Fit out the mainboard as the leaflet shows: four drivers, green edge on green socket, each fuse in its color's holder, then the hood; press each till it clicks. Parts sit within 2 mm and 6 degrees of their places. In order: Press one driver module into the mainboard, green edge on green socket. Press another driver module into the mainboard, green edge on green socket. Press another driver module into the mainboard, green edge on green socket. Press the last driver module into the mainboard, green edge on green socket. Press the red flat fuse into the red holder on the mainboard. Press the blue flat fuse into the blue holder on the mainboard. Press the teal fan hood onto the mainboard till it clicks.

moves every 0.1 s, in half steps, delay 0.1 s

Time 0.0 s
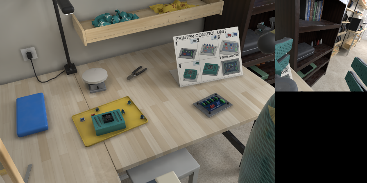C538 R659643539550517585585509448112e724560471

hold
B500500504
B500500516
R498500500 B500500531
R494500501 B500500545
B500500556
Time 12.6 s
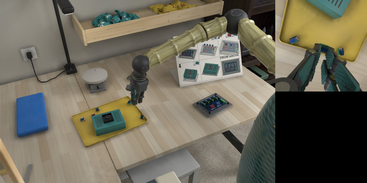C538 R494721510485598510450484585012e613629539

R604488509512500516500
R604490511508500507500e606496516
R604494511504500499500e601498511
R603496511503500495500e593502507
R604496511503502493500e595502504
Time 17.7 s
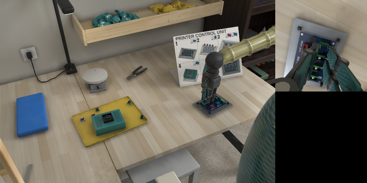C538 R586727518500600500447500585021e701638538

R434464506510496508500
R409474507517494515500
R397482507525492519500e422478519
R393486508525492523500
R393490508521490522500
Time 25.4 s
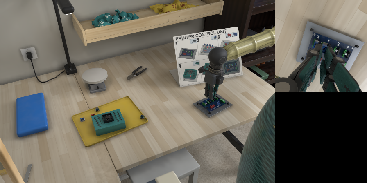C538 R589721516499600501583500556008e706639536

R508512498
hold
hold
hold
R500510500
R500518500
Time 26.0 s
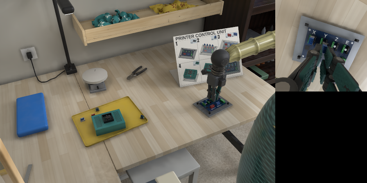C538 R592723515500600500585500553008e708640535

R498520500
R498516500
R500512500
R500508500
R500508498
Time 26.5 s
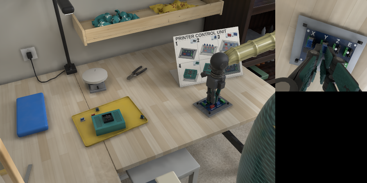C538 R592728516500600500585500553008e707641536

R500508498
R500510500
R500514500
R500518500
R500520500
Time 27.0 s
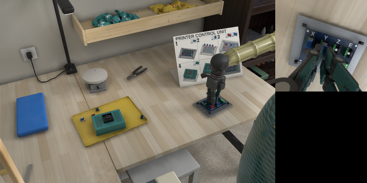C538 R592729516500600501585500553008e707641536

R500522500
R500520498
hold
R500518500496500499500
R500514500e502512502
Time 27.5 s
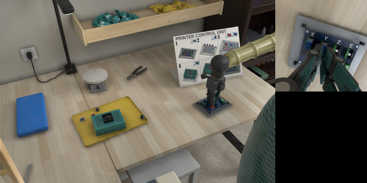C538 R592730516499600502585499553008e706641536

R500508500
R500504498
R500502498
R500500498
hold
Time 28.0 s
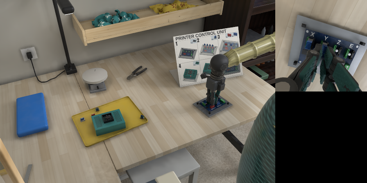C538 R592730516500600501585500552008e707642536

hold
R500500498500500500510
R500500498500500500509
hold
R500500500
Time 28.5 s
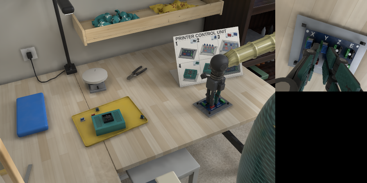C538 R592730516500600500585500552017e707642536

R500494500
R500484498
R489472496502498500500
R470462492504494501500
R446464485509490506507
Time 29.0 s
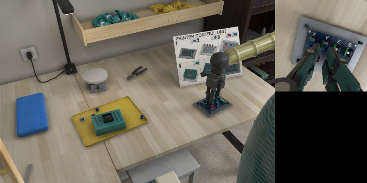C538 R590726515499600501584500553017e707641536

R424472481517486513500
R416480479522484518500
R415486477523482522500
R411490476521480520500e426482518
R405492475515478515500e410484517
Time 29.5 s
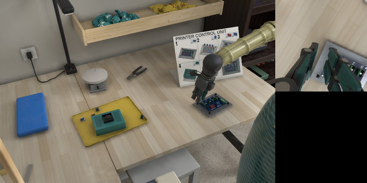C538 R569720510485597517576500565024e689632541

R400496474508478509500e401482515
R399496474505476505500e396480510
R399496474503476503500e393482504
R400500472502476502500e396484502
R400502472500476498500e393488496
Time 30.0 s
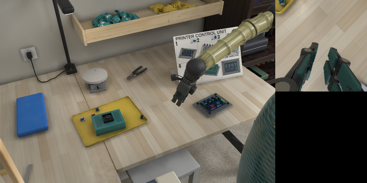C538 R542718504476595519560499580024e661627545

R402504472496476491500e390492493
R407506475492478483500e389494489
R416506479489482478500e392498484
R426506479487484476500
R434510479487486478500
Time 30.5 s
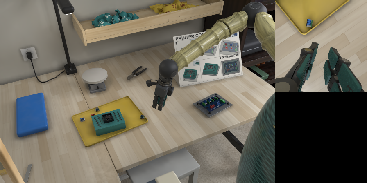C538 R517720497487599509543498590024e631624542

R439510482490488482500
R446512485493490487500
R459516488496492491500
R474518493497496497500
R487516497
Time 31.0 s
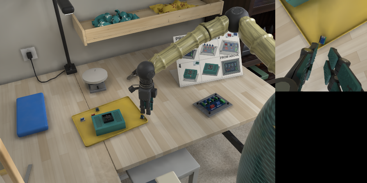C538 R503723493500600500534500594024e610627537

hold
hold
hold
R498512500500498500500
R498524500
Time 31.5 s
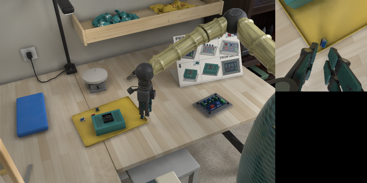C538 R502725493500600500534500594024e608629537

R498530500
R500526500
R502524500
R500518500
R498512500
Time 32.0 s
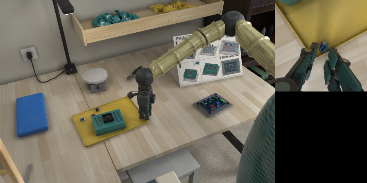C538 R502733493500600500533500594024e606632537

R500506498
hold
R500500500
R500500500500500500476
R500500500
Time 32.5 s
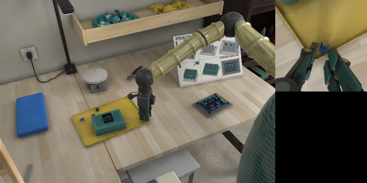C538 R502734493500600500533500594024e606633537

hold
hold
hold
hold
R500488500
R502474500500498500500e509492502
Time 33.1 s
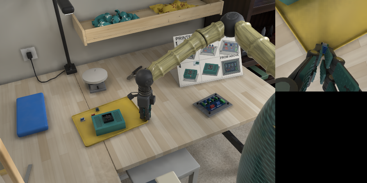C538 R502734493500600500533500594008e606633537

R512460498502492502500e519484504
R524456497503484503500
R540462496504474507500
R551472497506468511500
R554480497511466512500
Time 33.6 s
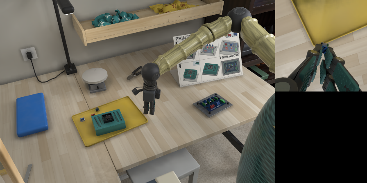C538 R508724493495600502519499598008e613628539

R551484497511468512500
R549486500513468512500
R549490502515468511500
R548490504515466511500
R548492504514466509500
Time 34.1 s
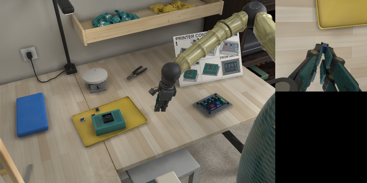C538 R522720493481598511488487598008e631624542

R548494504515466505500
R548494506517466503500e552500505
R549494508514466499500
R549496508513466495500
R547496508512466491500
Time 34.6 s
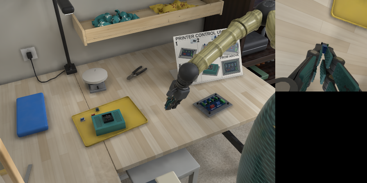C538 R535718495474595517458473587008e647623544

R545496511512466491500
R546496513510464490500
R546496515510464490500
R546498515512466489500
R544498515512466491500
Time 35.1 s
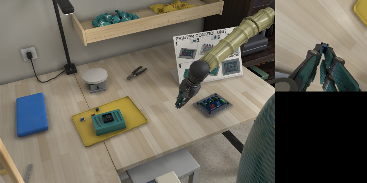C538 R548717498475595518430470565008e660621543

R544498515510466490500e551506497
R545498517510466490500
R543500521512466489500
R543500521512464489500
R541498522510464488500
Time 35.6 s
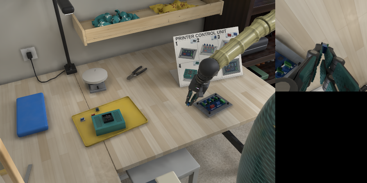C538 R561717503478595520411472535008e674622542

R542500524508466488500
R542502524505466487500
R542502524503466483500
R540502526500466482500
R539502529498468482500
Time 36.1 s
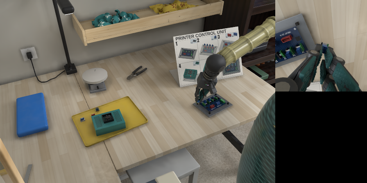C538 R573717510483597518402483502008e688623539

R539502529496468482500e543518493
R539504529492468483500e539520492
R540506533490468484500
R538506535490466484500
R538506533491468488500
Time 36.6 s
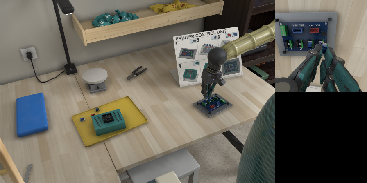C538 R584719518494600507404496472008e700627536

R535508531492472490500
R531510530492476493500
R524512528495478495500
R516514519500484498500
R510514510500490498500
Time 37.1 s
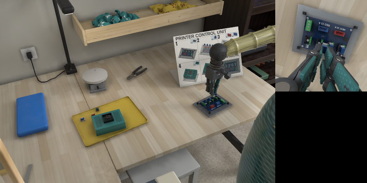C538 R592721526500600499414500450008e708632534

R505508503
hold
hold
R498510500
R498520502
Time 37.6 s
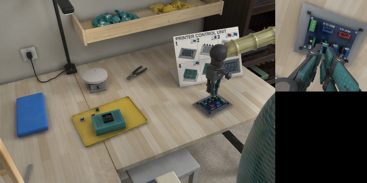C538 R593723527500600499415500447008e709633533

R500520502
R500514500502500502500
R500512498
R500510498500500500500
R500508500
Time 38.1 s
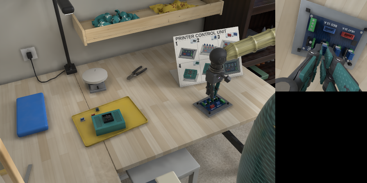C538 R593728527500600500415500447008e708634534

R500508500
R500510500
R500512500
R500516500
R500520498
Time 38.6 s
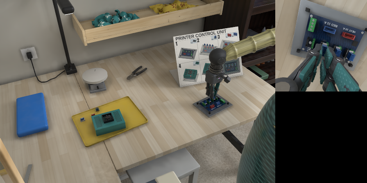C538 R593729528500600499415500447008e708634534

R500524498
R500524498
hold
hold
R500512498
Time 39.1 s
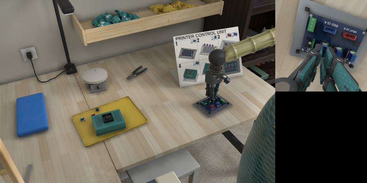C538 R593730528501600499415500447008e707634535

R500506498
R500502498
R500498498
hold
hold
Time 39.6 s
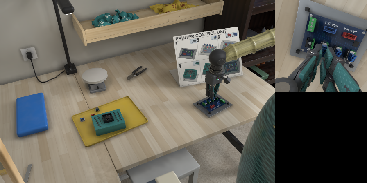C538 R593730528500600500415500447008e708635534

R500498498500500500510
R500498498500500500509
hold
hold
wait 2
R500494500
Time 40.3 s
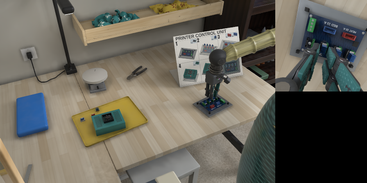C538 R593730527500600500415500447017e708634534

R500482500
R485472497500504502500
R460466496502510502500e468480511
R433470494507518505507
R412478490510524510500
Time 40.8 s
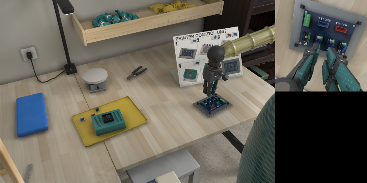C538 R588723527499600501412500452017e705632535

R406484489513526514500
R408488489514528517500
R410490490515528521500
R412492492513528524500
R412494492509528523500
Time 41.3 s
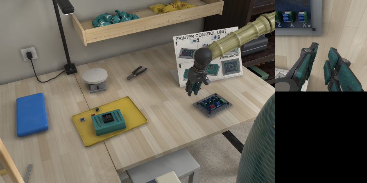C538 R563720525487598516404491475024e683622540

R410494490503530522500e426496509
R406494489498532521500e422500508
R408496489495532517500e420500507
R406496491491532514500
R406496491488532513500
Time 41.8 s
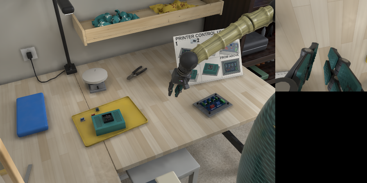C538 R538719523477595522403475504024e661619543

R408498491488534513500
R408498491488534513500
R406498491488534513500
R406498491490534512500e423514494
R408500489490532512500
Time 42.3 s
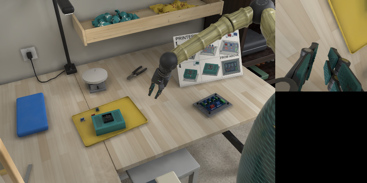C538 R512718521473594520413468537024e638619542

R408502491488532511500
R404500492488534511500
R404500490488534511500
R406502489485532505500
R408504491484532499500
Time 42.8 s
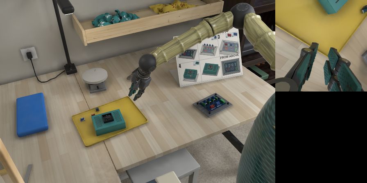C538 R487719518471594518432467565024e616623538

R410504492482530494500
R414504492483528487500
R418504491484526483500
R420506490484526481500
R420508490486524483500
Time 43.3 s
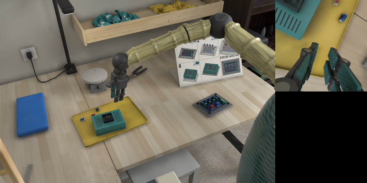C538 R463720516486599508450486585024e590630529

R423508492488522484500
R429510491493520485500
R437512491496518491500
R452514494499514496500
R471516498502508498500
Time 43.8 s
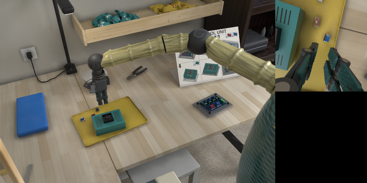C538 R444723514500600499466501594024e564640512

R486512501502504500500
R494506501
R498502498
hold
R502500500
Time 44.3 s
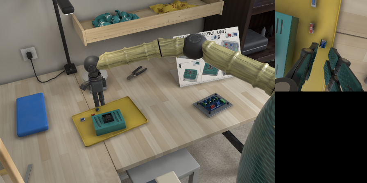C538 R441725513500600500469500595024e559644507

hold
hold
hold
R498512500
R500524500
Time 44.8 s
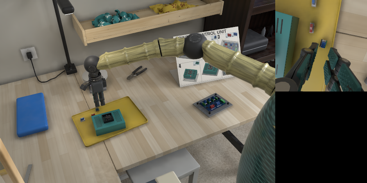C538 R441725514500600500469500595024e560644508

R500530500
R500526500500498500500
R500522500
R500518500
R500514500
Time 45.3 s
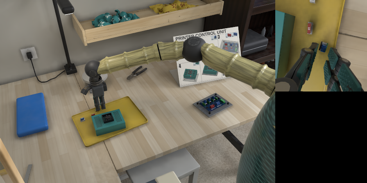C538 R441732514500600500468500595024e559648507

R500508498
hold
hold
R500498500500500500476
hold
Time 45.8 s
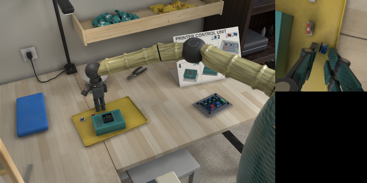C538 R441734514500600500468500595023e559649507

R500500500
hold
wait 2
R500488500
R504474499
R520460496500496502500
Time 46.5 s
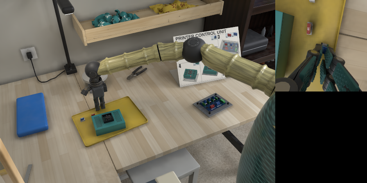C538 R441732514500600500468500595008e559648507

R539454492501490506500
R564456493506482511500
R586468490509476514500
R591478487510474518500
R589482487511474522500
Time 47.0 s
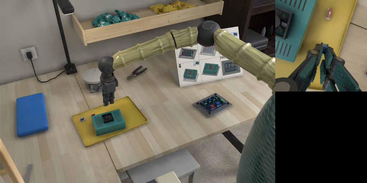C538 R457723511490599506455490589008e575635520

R590486491514474519500e606466557
R591488495516474517500e602468548
R593490495517472513500e596468539
R597490496516470509500
R604494498515468501500
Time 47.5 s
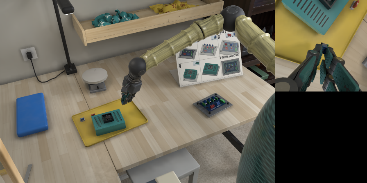C538 R481719509471594516437469571008e604624534

R606494500513466493500
R605494502514466489500
R601496505514466487500
R602498507512466487500
R600498509512466487500
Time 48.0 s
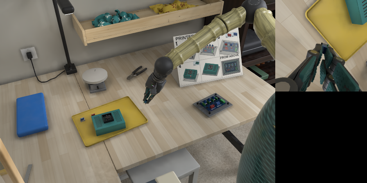C538 R509717509470594518417465543008e628618540

R601498511512468487500e586494508
R599498514514468487500e590498508
R599500516514466487500
R600500520511466485500
R599500522511468485500
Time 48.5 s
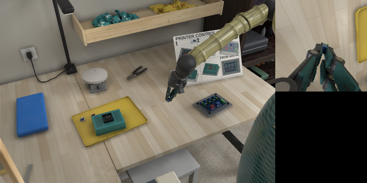C538 R537717512474594520405471511008e653616542

R599502522511468485500
R599502524509468484500
R600502528504468481500e598516488
R594504529499470476500e590522489
R590506530493472475500
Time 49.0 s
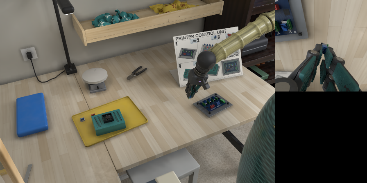C538 R564717518481596519403485480008e681618539

R588506530489472476500
R588506530487474476500
R587508533486476481500
R580510532486476484500
R570512530489480488500
